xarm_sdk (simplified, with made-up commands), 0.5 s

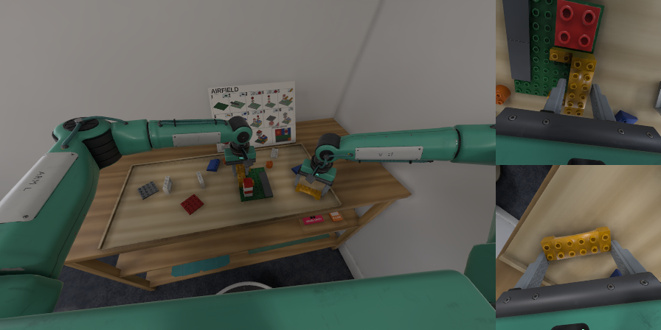R 502 -290 27, 0 1 -100, 55 84 1, 94. L 584 -19 51, 0 1 -100, -8 100 1, 38. Base. Camera 135 -9 570, 68 -6 -73, -9 -100 0
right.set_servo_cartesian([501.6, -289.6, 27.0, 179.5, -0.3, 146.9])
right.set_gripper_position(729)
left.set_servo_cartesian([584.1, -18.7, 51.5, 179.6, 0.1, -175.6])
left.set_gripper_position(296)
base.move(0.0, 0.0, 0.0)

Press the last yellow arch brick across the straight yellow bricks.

right.set_servo_cartesian([528.8, -222.9, 95.2, 180.1, -0.5, 131.1])
right.set_gripper_position(646)
left.set_servo_cartesian([596.7, -0.4, 85.2, 179.5, 0.1, -164.9])
left.set_gripper_position(451)
base.move(-0.1, 0.1, 0.0)
